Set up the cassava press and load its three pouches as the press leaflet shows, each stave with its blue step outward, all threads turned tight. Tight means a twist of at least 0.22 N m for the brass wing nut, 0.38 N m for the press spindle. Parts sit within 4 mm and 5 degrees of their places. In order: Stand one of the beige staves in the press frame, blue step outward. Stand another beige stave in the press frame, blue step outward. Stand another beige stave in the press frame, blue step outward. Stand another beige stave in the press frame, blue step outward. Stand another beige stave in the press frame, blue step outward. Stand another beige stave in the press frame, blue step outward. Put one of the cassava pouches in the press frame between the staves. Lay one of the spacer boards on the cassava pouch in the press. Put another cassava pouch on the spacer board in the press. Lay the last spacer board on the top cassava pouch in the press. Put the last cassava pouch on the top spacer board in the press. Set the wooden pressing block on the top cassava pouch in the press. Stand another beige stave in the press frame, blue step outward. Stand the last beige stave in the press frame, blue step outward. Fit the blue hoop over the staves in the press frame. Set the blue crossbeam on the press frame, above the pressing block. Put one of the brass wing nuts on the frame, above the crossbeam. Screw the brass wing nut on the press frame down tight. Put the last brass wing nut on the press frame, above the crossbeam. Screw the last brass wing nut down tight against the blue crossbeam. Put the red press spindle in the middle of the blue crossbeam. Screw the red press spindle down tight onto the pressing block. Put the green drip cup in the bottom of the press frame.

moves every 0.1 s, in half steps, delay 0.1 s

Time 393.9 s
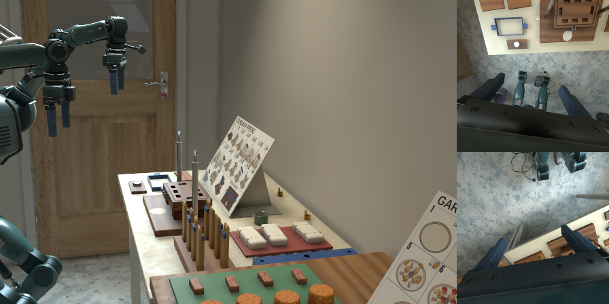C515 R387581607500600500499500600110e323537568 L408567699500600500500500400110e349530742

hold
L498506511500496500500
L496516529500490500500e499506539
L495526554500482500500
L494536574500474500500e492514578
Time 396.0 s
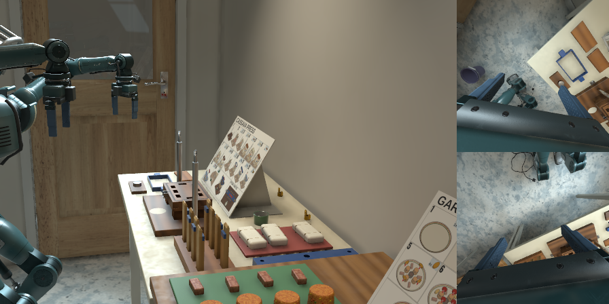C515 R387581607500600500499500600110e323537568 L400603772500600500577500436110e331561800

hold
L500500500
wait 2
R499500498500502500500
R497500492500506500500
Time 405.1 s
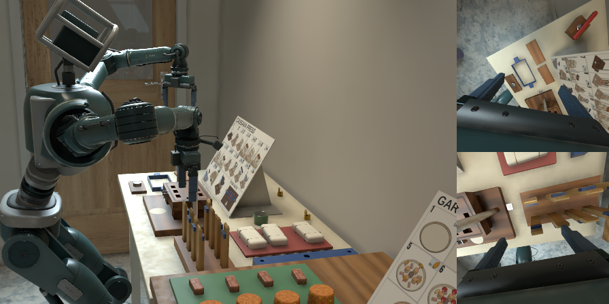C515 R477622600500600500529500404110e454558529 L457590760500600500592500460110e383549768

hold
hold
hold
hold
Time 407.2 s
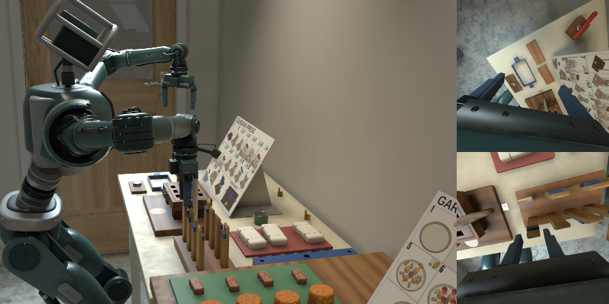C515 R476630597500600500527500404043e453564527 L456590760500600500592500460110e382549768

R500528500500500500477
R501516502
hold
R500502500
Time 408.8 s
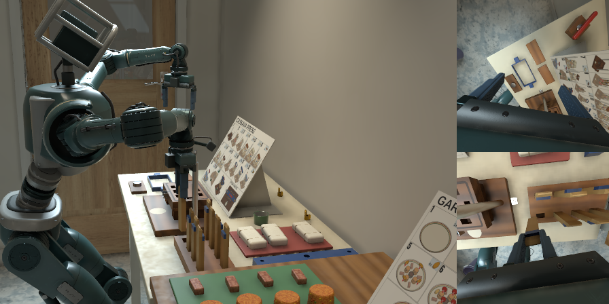C515 R471624606500600500542500409028e457560531 L456590760500600500592500460110e382549768

R468460589500450500500
R473462593500448500500
R477470595501446502500
R482476599501446502500
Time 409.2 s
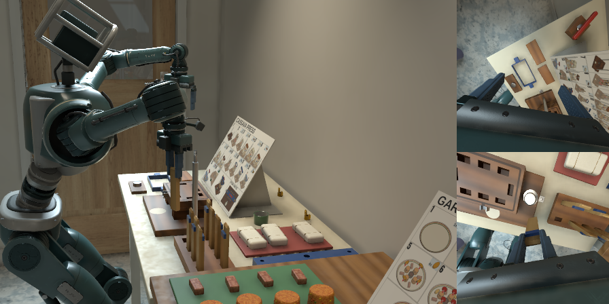C515 R465615625501600499572499431028e467549549 L456590760500600500592500460110e382549768

R487484603500444500500e534478605
R489492603500444500500e526484608
R495496604502444499500e522496605
R500500605502444499500e518508603
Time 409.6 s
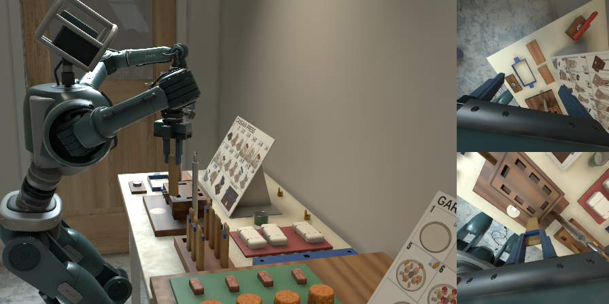C515 R462612649500600499595500470028e475545577 L456590760500600500592500460110e382549768

R508500605500444500500e513514599
R513500602500444500500e507518597
R517500597502448499500e501518588
R519500586502454499500
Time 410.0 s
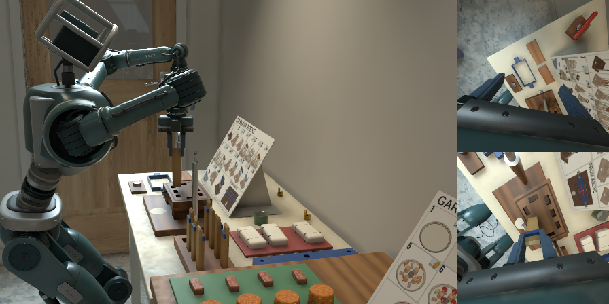C515 R463612670500600499600500510028e476548597 L456590760500600500592500460110e382549768

R517500565502466499500
R513500542500478500500
R508500519
R502500506502496499500
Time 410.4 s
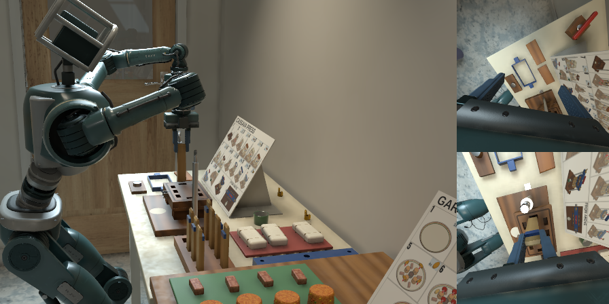C515 R466612680500600500596501527028e475550606 L456590760500600500592500460110e382549768

hold
R502498499
R503500501
R504508499499502503500
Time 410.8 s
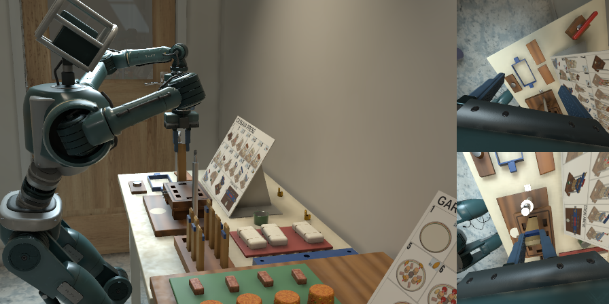C515 R466612680500600500596500528028e475551606 L456590760500600500592500460110e382549768

R504516499501504504500
R503520498
R502520499
R500522500
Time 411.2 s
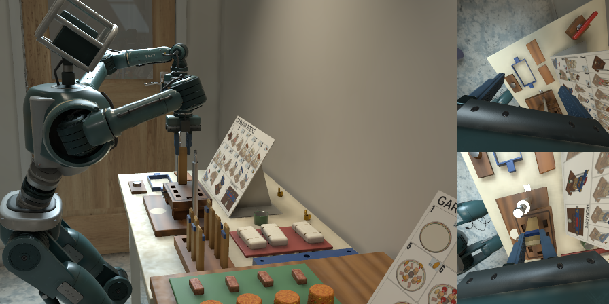C515 R466615680498600501596502526028e476552606 L456590760500600500592500460110e382549768

R500524500
R500522500
R500518500
hold
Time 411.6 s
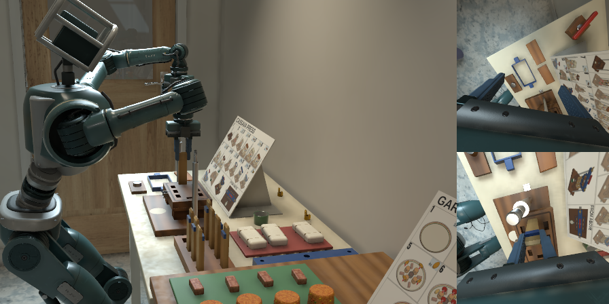C515 R467620680498600501596501526028e477555606 L456590760500600500592500460110e382549768

hold
hold
R500504500500500500510
R499504498500500500508
hold
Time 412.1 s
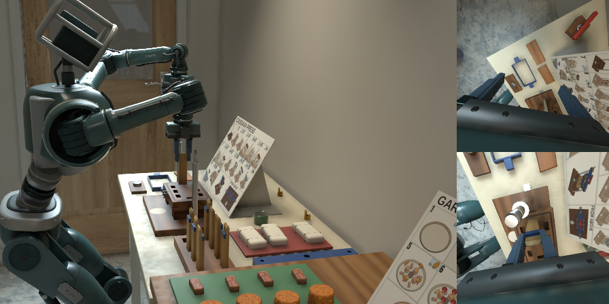C515 R467621680499600501596501526034e477555606 L456590760500600500592500460110e382549768

hold
R500488500
R501468502
R504446492500506500500
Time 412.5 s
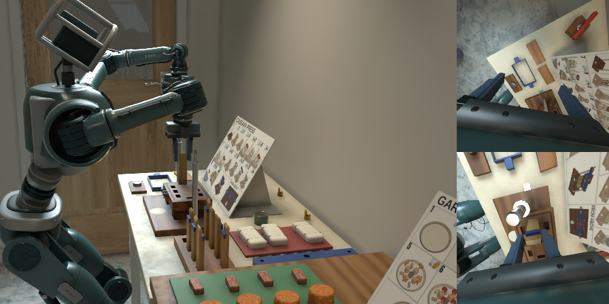C515 R466618680498600501596501526036e477554606 L456590760500600500592500460110e382549768

R508432473500516500500
R515434447500530500500
R521444423500544500500
R527458410500552500507e494466408
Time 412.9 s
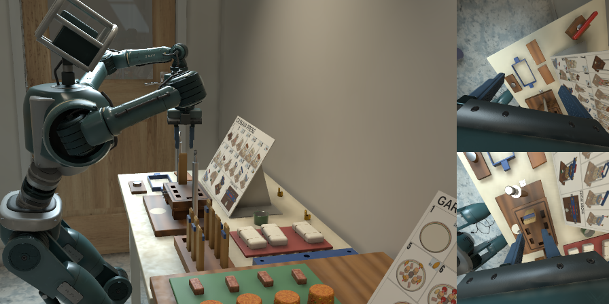C515 R469606672499600501599501511036e476549600 L456590760500600500592500460110e382549768

R528462405500556500500
R528464405498556501500
R528466402497556499500
R528472402497556499500
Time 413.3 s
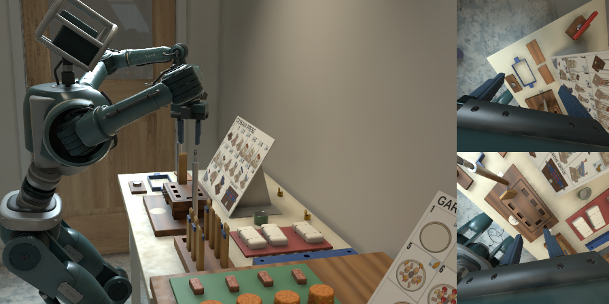C515 R475598653499600501596501472043e474543579 L456590760500600500592500460110e382549768

R530476401500558500500
R530488401500556500500
R529502399498556501500e467510414
R527520403497556499500
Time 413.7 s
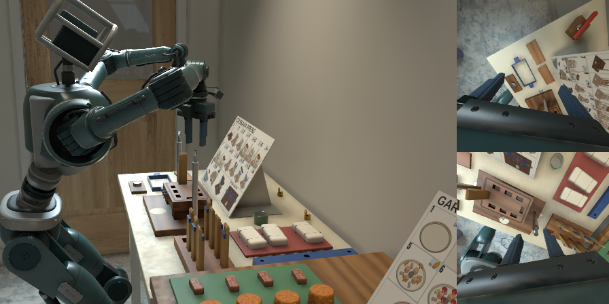C515 R481595632500600501577501436043e469543560 L456590760500600500592500460110e382549768

R525540411499552498500
R522560421500544500500
R520574429498540501500
R517580438498536501500
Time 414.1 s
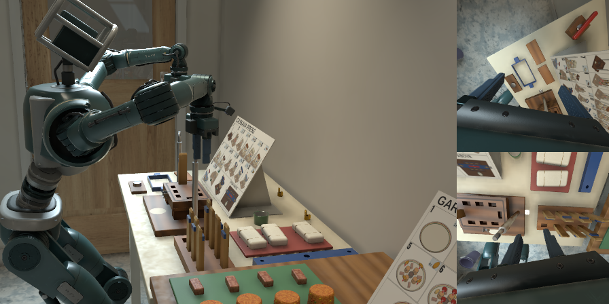C515 R486604613500600501549501413043e463549543 L456590760500600500592500460110e382549768

R515578447500530500500
R512566456499524498500
R509546467499518498500e488516482
R505526482500510500500
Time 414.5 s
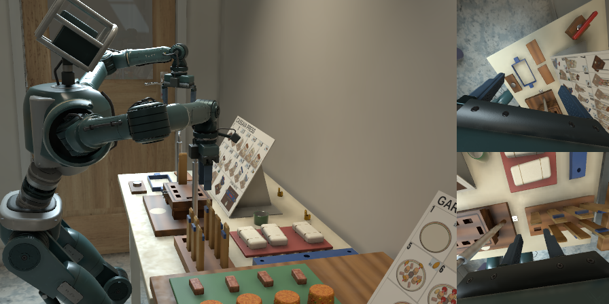C515 R489619603500600500529500404043e460559535 L456590760500600500592500460110e382549768

hold
hold
hold
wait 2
R506516501
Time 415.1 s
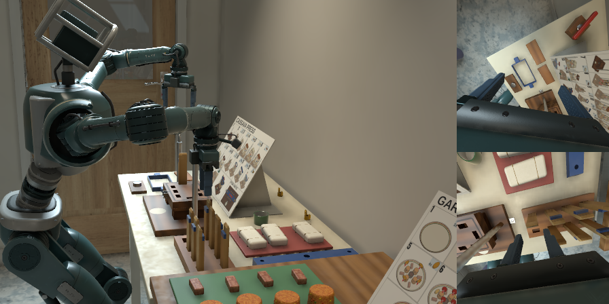C515 R489621601500600500526500404043e459559534 L456590760500600500592500460110e382549768

R509534503
R508544502
R504544499500498500500
R500538500
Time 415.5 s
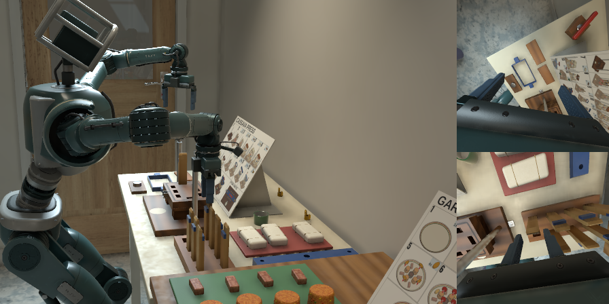C515 R491628602500600500526500404043e460561534 L456590760500600500592500460110e382549768

R500530500500500500477
R500518500
hold
hold
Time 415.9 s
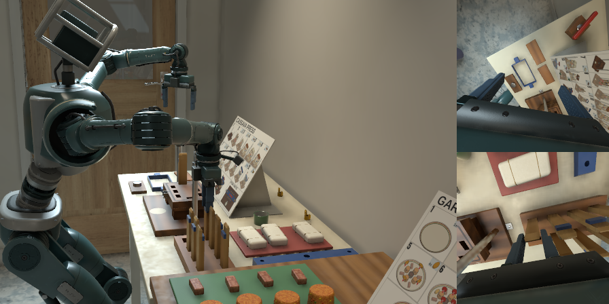C515 R491634602500600500527500404028e461563535 L456590760500600500592500460110e382549768

hold
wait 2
R500478500
R499452503500494500500
R498424518500478500500
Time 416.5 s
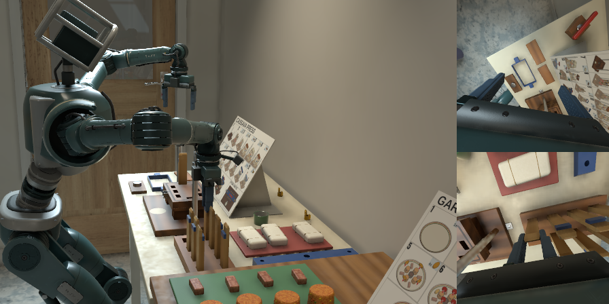C515 R491631602500600500527500404028e461562535 L456590760500600500592500460110e382549768

R496408534500462500500e506458523
R494398542499452498500e509450532
R493396543499448498500e509452535
R491396544498448501500e511454538
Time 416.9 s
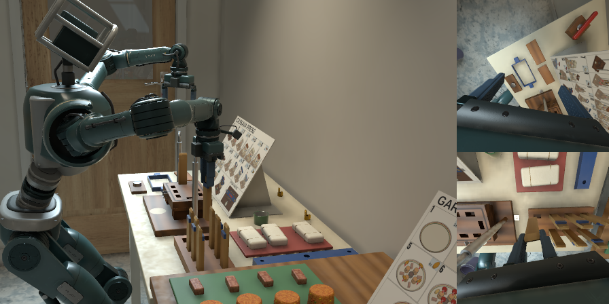C515 R490611609501600500553500415028e462553540 L456590760500600500592500460110e382549768

R492398546498448501500e510456541
R492398546500448500500e508456545
R494398545500448500500e507458546
R492398546500446500500e507458550
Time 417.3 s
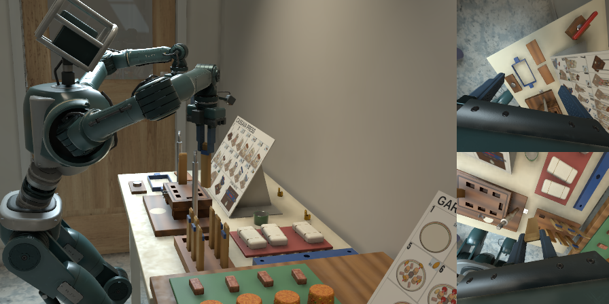C515 R488590618501600500581500441028e464544549 L456590760500600500592500460110e382549768

R492404549500442500500e506458556
R491422554498436501500
R490444557498432501500
R491476559500430500500
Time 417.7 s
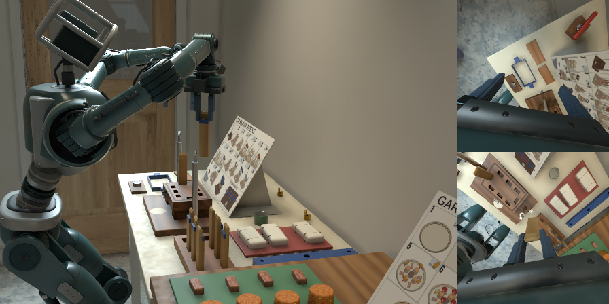C515 R486571628500600500598500481028e466537561 L456590760500600500592500460110e382549768

R491500559500430500500
R488522558500430500500
R488538558500430500500e522514543
R488552558500430500500e522520543
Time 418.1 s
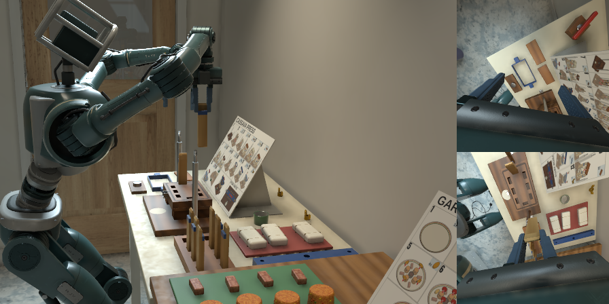C515 R483572641500600500595500532028e470539572 L456590760500600500592500460110e382549768

R490560557498430501500e524528544
R488566558498428501500e527534547
R488566558501430502500e524534547
R488566558501430502500
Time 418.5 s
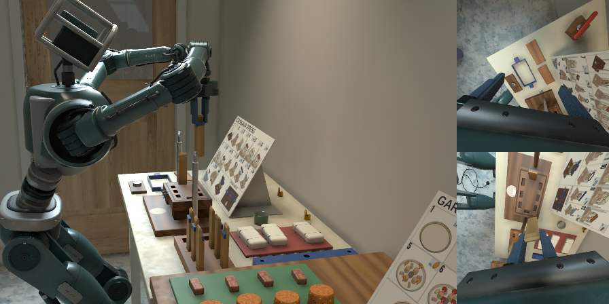C515 R481585653500600499567500574028e475545582 L456590760500600500592500460110e382549768

R488566558500430500500
R489566560500428500500
R488564558500428500500
R490562557500430500500
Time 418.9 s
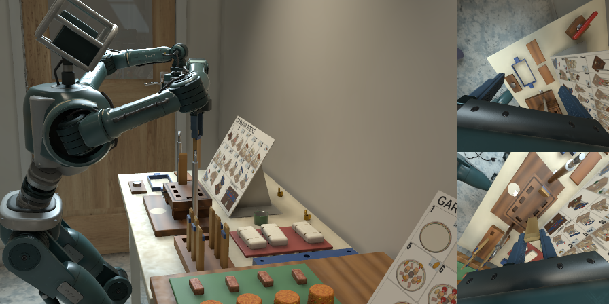C515 R479599665500600500522500598028e479553593 L456590760500600500592500460110e382549768

R489560555500434500500
R491550544500448500500
R493534529500464500500
R497516514502480499500
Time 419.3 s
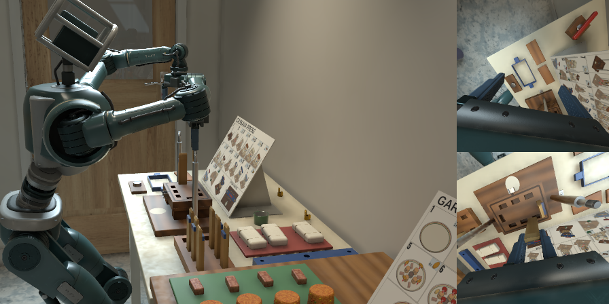C515 R477610676500600500480500598028e480560602 L456590760500600500592500460110e382549768

hold
hold
hold
R503508501
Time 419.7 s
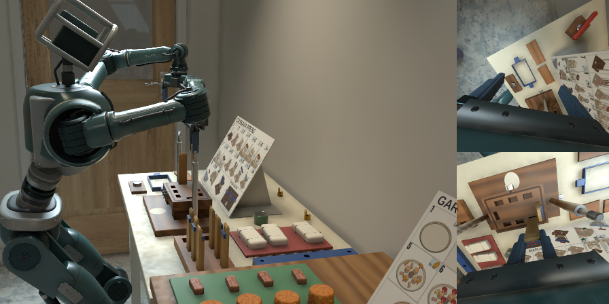C515 R477611677500600500474500597028e480560602 L456590760500600500592500460110e382549768

R504518499501500502500
R504522499
R502520499e502504499
R500522500
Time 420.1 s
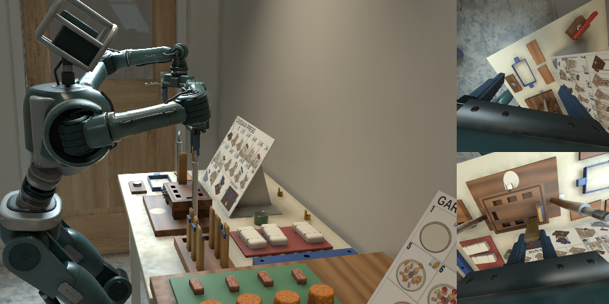C515 R477615677499600501474499597028e480562602 L456590760500600500592500460110e382549768

R500526500
R500524500
R500518500
R500510500
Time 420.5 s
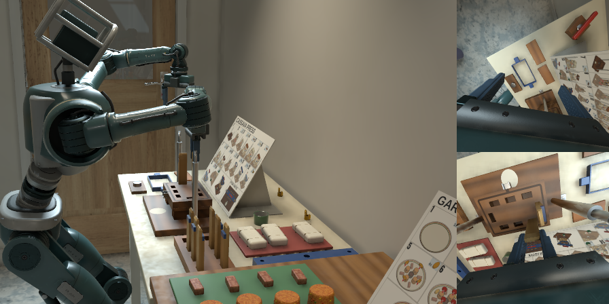C515 R477619677499600501474499597028e480564602 L456590760500600500592500460110e382549768

hold
hold
R500502500500500500510
R500502500500500500508
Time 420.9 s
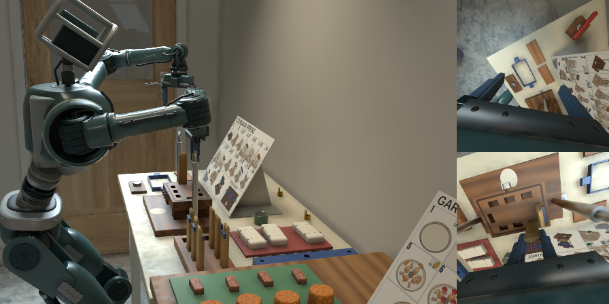C515 R477620677499600501474499597029e481564602 L456590760500600500592500460110e382549768

hold
hold
R500488500
R500468500
R497448492
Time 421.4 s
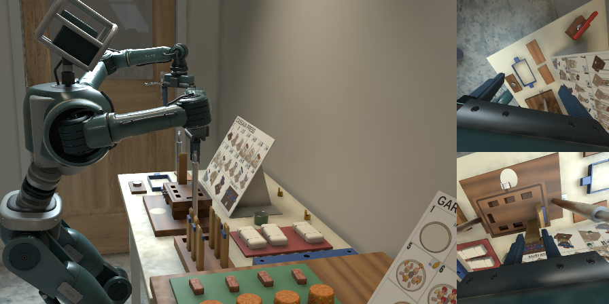C515 R477620677499600501474499597036e480564602 L456590760500600500592500460110e382549768

R492440477
R484454451
R474482421
R471504402498500501507
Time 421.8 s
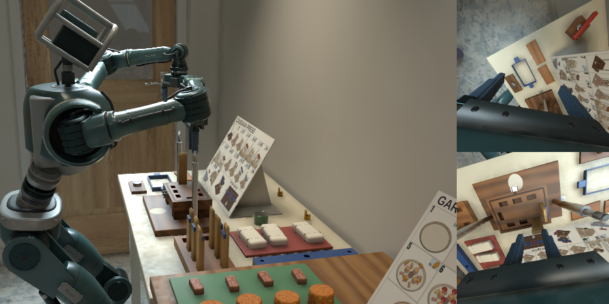C515 R475609670500600501474499597036e481559592 L456590760500600500592500460110e382549768

R471512395
R475512394499500503500e492504397
R480512393
R486514392
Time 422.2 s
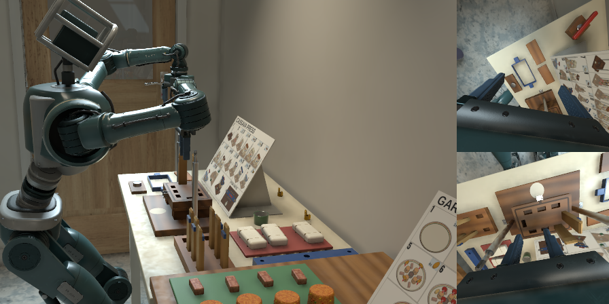C515 R470611651500600501474499597043e480560576 L456590760500600500592500460110e382549768

R491516393
R498516393
R503518392
R507518395
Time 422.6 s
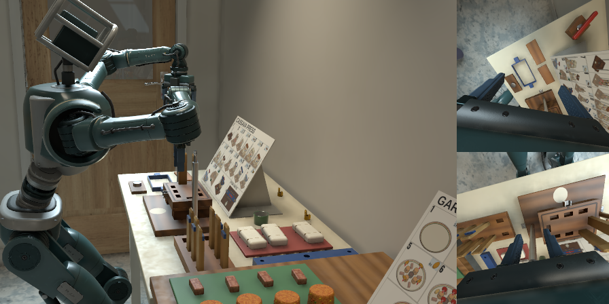C515 R468614628500600501474499597043e474564553 L456590760500600500592500460110e382549768

R511518394
R520518396e423524410
R522518396
R526518401
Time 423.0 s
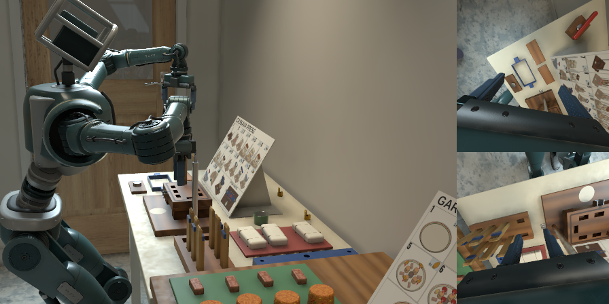C515 R472618603500600501474499597043e456571528 L456590760500600500592500460110e382549768

R529516406
R526514423
R519510446
R513506470
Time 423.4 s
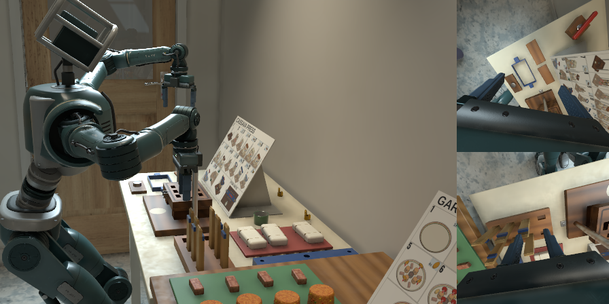C515 R477621585499600501474499597043e443576519 L456590760500600500592500460110e382549768

hold
hold
hold
hold
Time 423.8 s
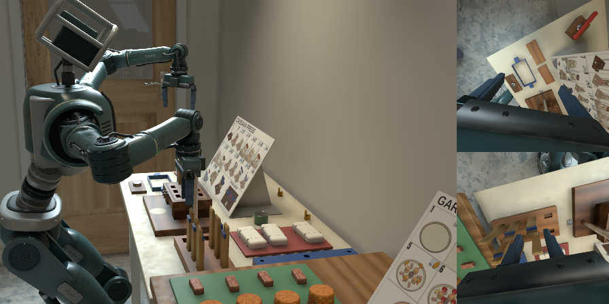C515 R478622583500600500475500597043e442576518 L456590760500600500592500460110e382549768

hold
R508514497
R515532497500498500500
R512544497
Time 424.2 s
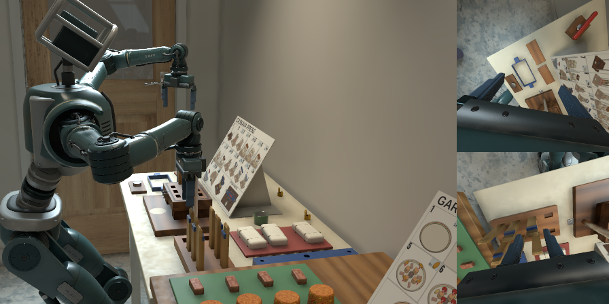C515 R479624582500600500474500597043e442576518 L456590760500600500592500460110e382549768

R506544498
R502536499
R500528500500500500477
R500516500
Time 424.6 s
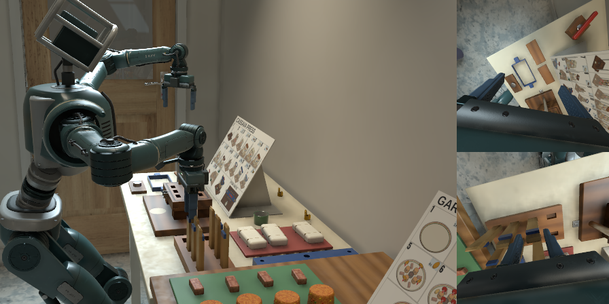C515 R480633582499600500474500596041e442578518 L456590760500600500592500460110e382549768

R500508500
hold
hold
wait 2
R501480502
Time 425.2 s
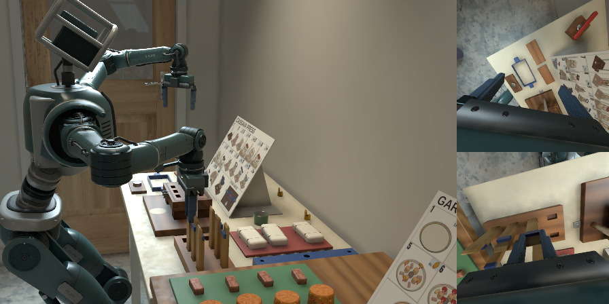C515 R480633582500600500474500596028e442578518 L456590760500600500592500460110e382549768

R498458508
R491450540
R481456575e559472538
R478462596e579466558
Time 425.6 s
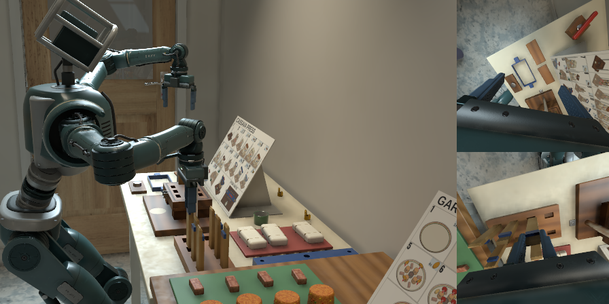C515 R479627585500600500474500597028e444577520 L456590760500600500592500460110e382549768

R477466602
R475468603500502500500
R475470603
R477470602
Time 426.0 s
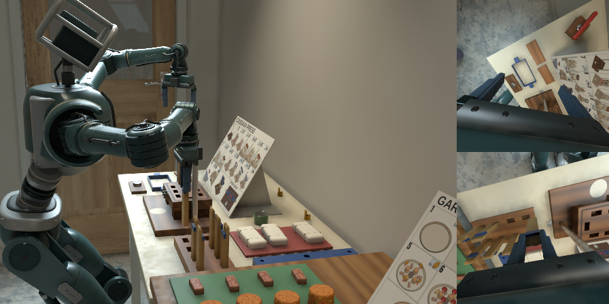C515 R474619609500600499474501597028e465569538 L456590760500600500592500460110e382549768

R475472603e560466597
R476476605e551464603
R476482605
R476490605
